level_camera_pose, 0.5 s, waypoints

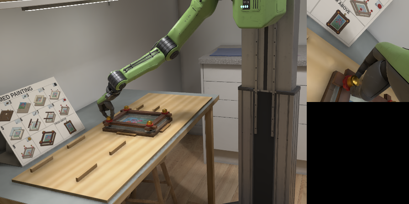R -254 566 1621, 13 97 19, -82 0 57, 8, tips 14 29 124, 15 62 125, 7 44 64, -10 42 56. Base. Camera 648, -2 30 95, 100 7 0
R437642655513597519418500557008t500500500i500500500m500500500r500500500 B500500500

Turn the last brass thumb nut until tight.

R436641655498600500489500599000t505518495i503484494m500500499r500501499
